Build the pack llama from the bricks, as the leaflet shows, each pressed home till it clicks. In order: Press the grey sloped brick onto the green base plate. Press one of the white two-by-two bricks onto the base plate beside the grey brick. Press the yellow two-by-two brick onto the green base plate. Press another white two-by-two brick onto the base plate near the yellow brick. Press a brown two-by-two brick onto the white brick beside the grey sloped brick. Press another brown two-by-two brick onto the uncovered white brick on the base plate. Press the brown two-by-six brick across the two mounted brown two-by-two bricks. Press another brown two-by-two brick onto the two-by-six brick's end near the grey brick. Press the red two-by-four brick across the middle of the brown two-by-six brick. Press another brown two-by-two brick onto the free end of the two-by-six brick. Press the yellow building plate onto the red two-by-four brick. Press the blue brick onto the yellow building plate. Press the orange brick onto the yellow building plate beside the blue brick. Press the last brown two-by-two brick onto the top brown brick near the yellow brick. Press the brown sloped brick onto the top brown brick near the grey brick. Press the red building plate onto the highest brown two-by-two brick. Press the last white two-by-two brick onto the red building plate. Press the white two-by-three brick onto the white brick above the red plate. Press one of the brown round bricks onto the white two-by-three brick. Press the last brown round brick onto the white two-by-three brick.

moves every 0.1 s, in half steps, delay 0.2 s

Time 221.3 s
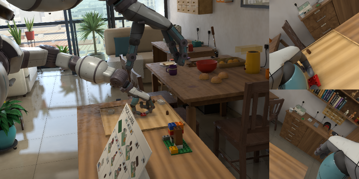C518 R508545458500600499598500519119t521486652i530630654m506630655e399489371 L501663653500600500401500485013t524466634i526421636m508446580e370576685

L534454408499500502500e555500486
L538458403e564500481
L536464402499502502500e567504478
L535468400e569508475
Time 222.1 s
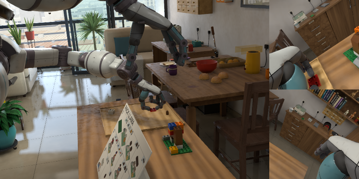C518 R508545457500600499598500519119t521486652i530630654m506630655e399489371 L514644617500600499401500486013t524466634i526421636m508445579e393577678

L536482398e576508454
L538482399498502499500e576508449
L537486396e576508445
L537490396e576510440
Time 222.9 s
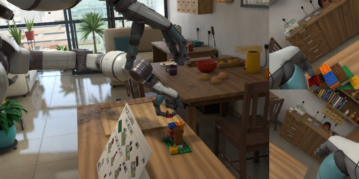C518 R508545457500600499598500519119t521486652i530630654m506630655e399489371 L530637574499600497401499486013t524466634i526421636m508445579e425580657

L517512459498500499500e525510470
L506516478
L501510494
hold
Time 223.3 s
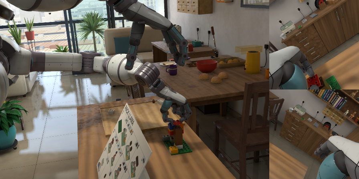C518 R508545457500600499598500519119t521486652i530630654m506630655e399489371 L536639559499600496401499486013t524466634i526421636m508445579e435582647

hold
hold
hold
L502504501502498501500
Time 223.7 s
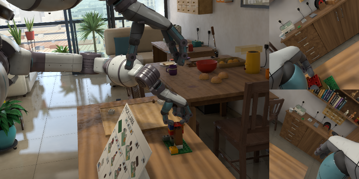C518 R508545458500600499598500519119t521486652i530630654m506630655e399489371 L536640558500600496401499487013t524466634i526421636m508445579e435583646

L502506501504494500500
L502508501
L502508501
L504510502
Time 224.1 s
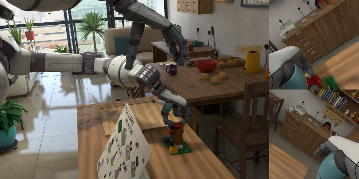C518 R508545457500600499598500519119t521486652i530630654m506630655e399489371 L536641559499600497401499486013t524466634i526421636m508445579e436583645

L503510503
L503510503
L503510503
L502510501
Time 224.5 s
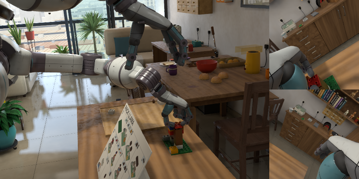C518 R508545457500600499598500519119t521486652i530630654m506630655e399489371 L537643559500600498401499484013t524466634i526421636m508445579e436584645

L500510500
L498514499
L498516499
L500516500
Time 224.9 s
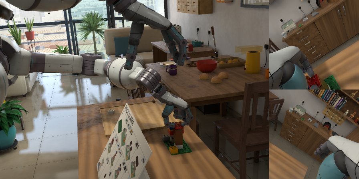C518 R508545457500600499598500519119t521486652i530630654m506630655e399489371 L537643559500600498401500484013t524466634i526421635m508445579e435585645

L500516500
L500500500
hold
hold
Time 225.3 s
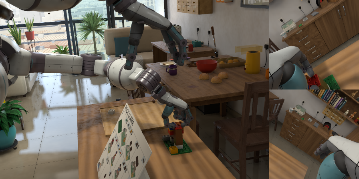C518 R508545457500600499598500519119t521486652i530630654m506630655e399489371 L537644559500600498401500484013t524466634i526420635m508445579e435586645

hold
hold
hold
Lt501493497i501508497m500499500
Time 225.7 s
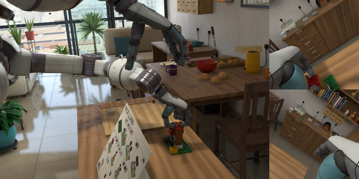C518 R508545457500600499598500519119t521486652i530630654m506630655e399489371 L537644559500600498401499484013t524466634i526421635m508445579e435586645

Lt500497499i500503499m500499500
Lt500501500i500499500m500501500
Lm500501500
Lt500501500
Lt500502500i500498500m500500501
Lt500504500i499494500m500501507
Lt500507500i498491500m500500507
Lt500505500m500500508
Lt500502499m500500507
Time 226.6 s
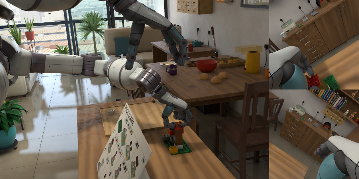C518 R508545457500600499598500519119t521486652i530630654m506630655e399489371 L537644559500600498401499484017t524469634i526418636m508446581e435586645

Lm500500506
hold
L500498500m500500502
L500490500m500500501
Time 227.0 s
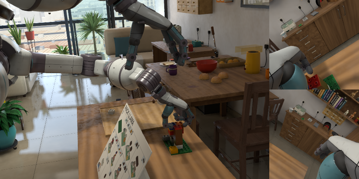C518 R508545457500600499598500519119t521486652i530630654m506630655e399489371 L537644559500600498401499484025t524474633i525411636m508446591e435586645

L500482500
L500470500502500501500
L500462500504500500500
L501464498
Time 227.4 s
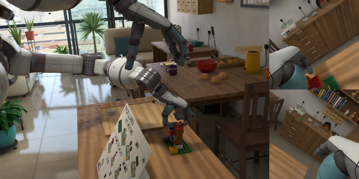C518 R508545457500600499598500519119t521486652i530630654m506630655e399489371 L537642559500600498401500484025t524474633i525410636m508446593e435585645

L498476499
L500488500
hold
hold
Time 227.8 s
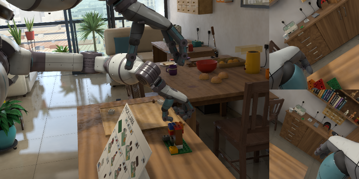C518 R508545457500600499598500519119t521486652i530630654m506630655e399489371 L537636559500600500401500484025t524474633i525410636m508446593e436582645

hold
Lt500500501i500499501
Lt501505508i500492510m499499512
Lt501519518i501477518m498489535
Lt499528518i505467515m499456555
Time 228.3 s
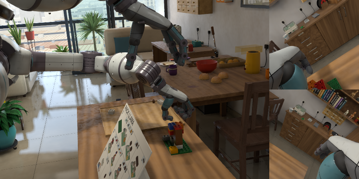C518 R508545457500600499598500519119t521486652i530630654m506630655e399489371 L537635559500600500401500484025t524474633i525410636m508446593e436582645

Lt498532509i508472506m501430546
Lt498522501i507486500m503439523
Lt498511499i505496500
Lt499504499i502498500m501488499
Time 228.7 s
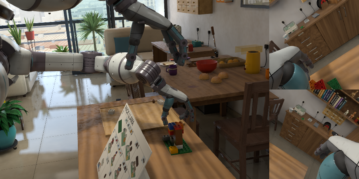C518 R508545457500600499598500519119t521486652i530630654m506630655e399489371 L537635559500600500401500484077t524497653i527379654m506420643e436582645

Lt499501500
Lt500497501i500502501m499500500
L497494501t500492501i500506501m500505500
L496482505500502500500t500489501i500509501m500509500e497484507
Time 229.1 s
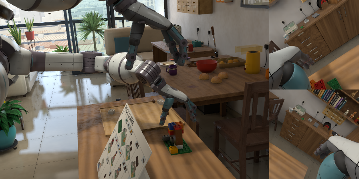C518 R508545457500600499598500519119t521486652i530630654m506630655e399489371 L537635559500600500401500484119t522513652i534370654m509371654e436582645

L485472524t500488500i500510500m500510500e484478526
L469466547500504500500t499489500i500510500m500511500e463478547
L450476570500508500500t499489500i500510500m500511500e441484565
L443478586500510500500t500489500i500510500m500511500e423482577
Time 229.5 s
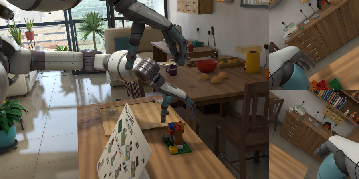C518 R508545457500600499598500519119t521486652i530630654m506630655e399489371 L536632561500600500401500485102t522502653i533380655m509379654e435579647

L435490593500510500500t500489500i500510500m500510500e413488579
L435496593500510500500t500489500i500510500m500510500e406488575
L436502591499510502500t500490500i500511500m500511500e404486570
L437502592499512502500t500491500i500511500m500511500
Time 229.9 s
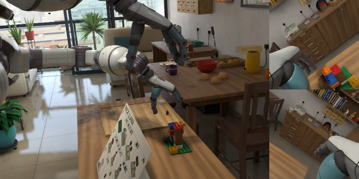C518 R508545458500600499598500519119t521486652i530630654m506630655e399489371 L524627577501600500400501491075t521488653i533394655m509393654e420576662

L435510593499512502500t500501500i500501500m500501500
L435510593499512502500t500496499i500502499m500502499
L435512593499512502500t500501500i500503500m500502500
L436512591500512500500t500497500i500505500m500504500e393478541
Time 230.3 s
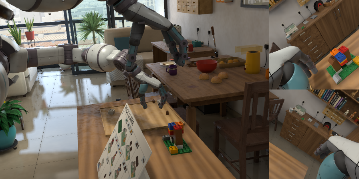C518 R508545457500600499598500519119t521486652i530630654m506630655e399489371 L510628596501600500400501499053t521478653i533405655m509405654e399574676

L437514592500510500500t500498500m500504500e394474535
L438516590499512502500t500495500m500501500
L436520591499512502500t501490499i500504499m500503499
L436522591499512502500t500501500i500501500m500499500
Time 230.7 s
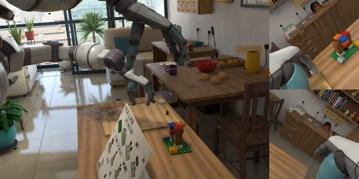C518 R508545458500600499598500519119t521486652i530630654m506630655e399489371 L497631616501600500400501508049t521477653i533408655m509407654e376570684

L438520592500512500500t500502500i500499500m500501500
R500500500 L438520590500512500500m500500501
L437524590500510500500i500499500
L437526590499510502500
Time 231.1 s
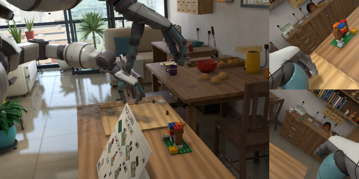C518 R508545457500600499598500519119t521486652i530630654m506630655e399489371 L483635635501600500401500517045t521474653i533410654m509408654e355566688

L438528590499510502500
L439530589500510500500
L440534587500510500500
L441536585500510500500
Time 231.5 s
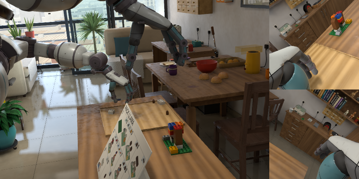C518 R508545457500600499598500519119t521486652i530630654m506630655e399489371 L470640654500600500403500525046t521475653i533409655m509409654e338561688

L448538575499508502500
L459540560
L473536540502502501500
L485528522502502501500
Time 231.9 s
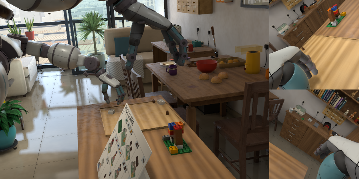C518 R508545457500600499598500519119t521486652i530630654m506630655e399489371 L458648671501600500405501531046t521475653i533409655m509409654e327557687

L494516508
hold
L500500500
hold
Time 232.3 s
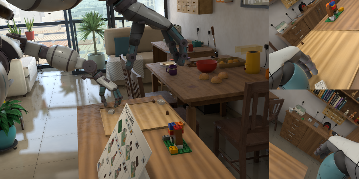C518 R508545457500600499598500519119t521486652i530630654m506630655e399489371 L454654677500600500405500532046t521475653i533409655m509409654e326556687

hold
L501506498
L499514497
L499526497500498500500
L500538500
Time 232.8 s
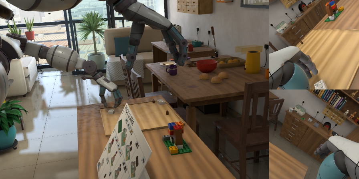C518 R508545457500600499598500519119t521486652i530630654m506630655e399489371 L454654676500600500405500532046t521475653i533409655m509409654e326557687

L500538500
L498528499
L500514500
hold
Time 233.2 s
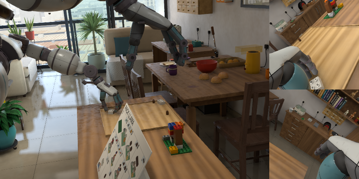C518 R508545457500600499598500519119t521486652i530630654m506630655e399489371 L454661676500600500405500532046t521475653i533409655m509409654e328558687

hold
hold
Lt500497500i500503500m500504500
Lt500496500i500505500m500505500
Lm500505500
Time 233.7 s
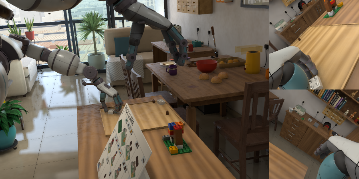C518 R508545457500600499598500519119t521486652i530630654m506630655e399489371 L454662676500600500405500532046t521475653i533409655m509409655e329559687

Lt500497500i500505500m500505500
Lt500497500i500505500m500505500
Lt500497500i500505500m500505500
Lt500497500i500505500m500505500
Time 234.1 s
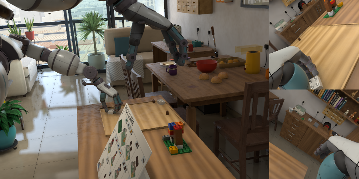C518 R508545457500600499598500519119t521486652i530630654m506630655e399489371 L454662676500600500405500532035t522470653i533415655m509416655e329559687

Lt500497500i500505500m500505500
Lt500496499i500502499m500502499
Lt501485497i499506498m500506497
Lt502475493i499510497m500510495
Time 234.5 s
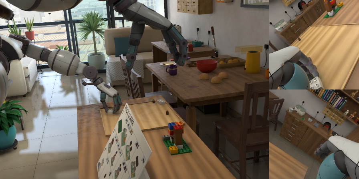C518 R508545457500600499598500519119t521486652i530630654m506630655e399489371 L454662676500600500405500532029t522469653i534420655m509420655e329559687

Lt502474492i498511496m499511495
Lt502474492i498513496m499513495
hold
hold
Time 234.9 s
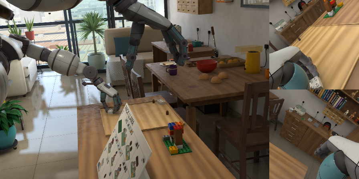C518 R508545457500600499598500519119t521486652i530630654m506630655e399489371 L454662676500600500405500532026t522466653i533420654m509420654e329559687

L501498498
L502490496
L507482490
L521476470500498500500
L537474444500494500500
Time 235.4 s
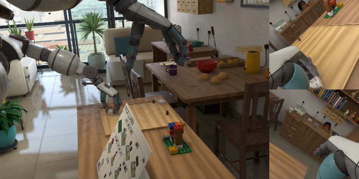C518 R508545457500600499598500519119t521486652i530630654m506630655e399489371 L454662676500600500405500532026t522466653i533420654m509420654e329558687

L552470425500492500500
L559470415500492500500
L563470410500492500500
L562470410500490500500e562518504
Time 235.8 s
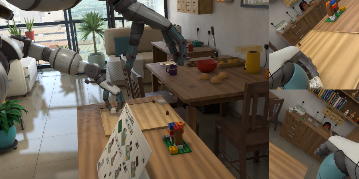C518 R508545457500600499598500519119t521486652i530630654m506630655e399489371 L460656666500600500404500528026t522466653i533420654m509420654e332560688

L562470410500490500500
L566466405501488498500
L568468401501490498500
L562476410500490500500
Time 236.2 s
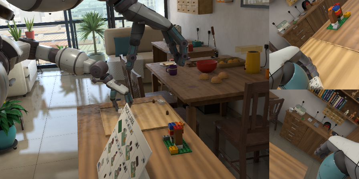C518 R508546458500600499598500519119t521486652i530630654m506630655e399489371 L473651648500600500402499522026t522466653i533420654m509421654e344564689

L563474410498488499500
L563472410498488499500
L562474410500490500500e598520479
L562474410500490500500e603518473
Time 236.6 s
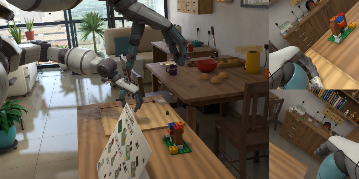C518 R508545457500600499598500519119t521486652i530630654m506630655e399489371 L487644629500600500401500514026t522466653i533420654m509420654e362570687

L563476408500488500500e602516470
L563478408500488500500e605518463
L563478410501490498500e603516457
L563478410501490498500e604514451
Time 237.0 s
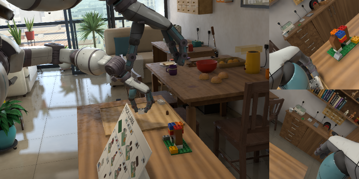C518 R508545457500600499598500519119t521486652i530630654m506630655e399489371 L500639610500600499400500506026t522466653i533420654m509420654e383574682

L563480408500490500500e606512443
L563480408500490500500e601510439
L563482408501490498500e596510436
L563486408501490498500e594508429
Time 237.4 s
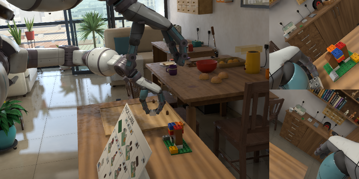C518 R508545457500600499598500519119t521486652i530630654m506630655e399489371 L512635593500600499400500499026t522466653i533420654m509420654e405577672

L562490410501492498500e592506426
L560492413501492498500e584504424
L552502425500494500500
L544506439500496500500
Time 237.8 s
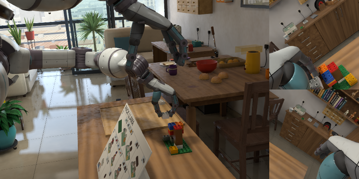C518 R508545457500600499598500519119t521486652i530630654m506630655e399489371 L527631571500600499400500491026t522466653i533420654m509420654e425578658

L526514463
L511518481
hold
L500504500499500497500
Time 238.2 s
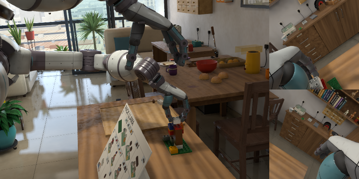C518 R508546457500600499598500519119t521486652i530630654m506630655e399489371 L536633558499600500401499488026t522466653i533420654m509421654e436580645

hold
hold
L500502500
L500504500503500499500
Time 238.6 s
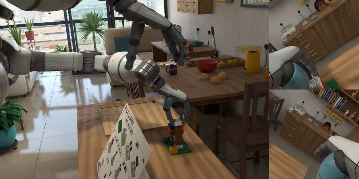C518 R508545458500600499598500519119t521486652i530630654m506630655e399489371 L536634558500600500401500487026t522466653i533420654m509421654e436581645

L500506500
L502508501
L504510502
L504510502
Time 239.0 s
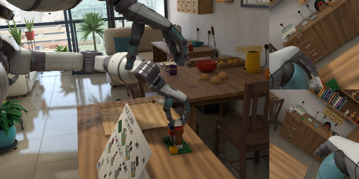C518 R508545457500600499598500519119t521486652i530630654m506630655e399489371 L536635558501600501401501487026t522466653i533420654m509421654e437581645

L503510503
L501510503
L500514500
L498518499
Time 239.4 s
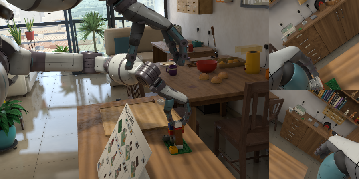C518 R508545457500600499598500519119t521486652i530630654m506630655e399489371 L537636558501600501401501488026t522466653i533420654m509421654e436582644

L498522499e500502500
L498522499
L497524501
L497526501
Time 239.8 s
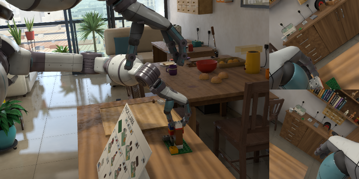C518 R508545457500600499598500519119t521486652i530630654m506630655e399489371 L537637558501600501401501487026t522466653i533420654m509421654e436582644

L502502501500500500500
hold
hold
hold
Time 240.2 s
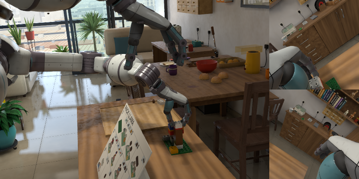C518 R508545457500600499598500519119t521486652i530630654m506630655e399489371 L537637558501600501401502487026t522466653i533420654m509420654e436582645

R500500500
hold
L498504499502500501500t501482496i499510498m500509497
L498502499t500495499i500503499m500503499
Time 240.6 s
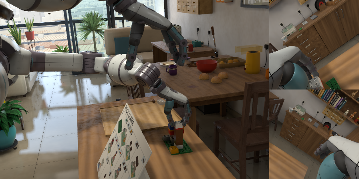C518 R508545457500600499598500519119t521486652i530630654m506630655e399489371 L537637558502600500401502487026t522466653i533420654m509420654e436582645

L498502499t500501500i500500499m499500500
Li500499500m500499500
Lt500501500
Li500499500m500499500
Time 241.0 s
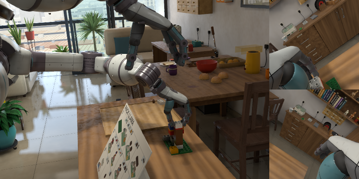C518 R508546457500600499598500519119t521486652i530630654m506630655e399489371 L537637558501600501401501487028t522467653i533419654m509420655e437582644

L500498500t500503500i500497500m500497500
L500486500t500507500i500492500m500491500
L499470506t500507500i500492500m500491499
L499450526500498500500t500504500m500494500
L497442554e479466532
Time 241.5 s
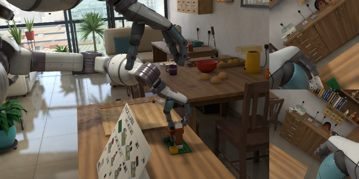C518 R508546457500600499598500519119t521486652i530630654m506630655e399489371 L537637558501600501401501487034t522470653i533416654m509416655e437582644

L496450584499496502500e462466549
L495466606499496502500e450474556
L495486616499494502500e442486559
L496492617e441490556
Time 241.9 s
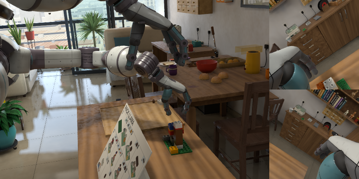C518 R508545457500600499598500519119t521486652i530630654m506630655e399489371 L537627566501600502401502486046t521475653i534409654m509409655e432576651

L496500617500494500500e441494552
L495504616500494500500e441494547
L495506616500494500500e440494543
L494512618500494500500e442498539
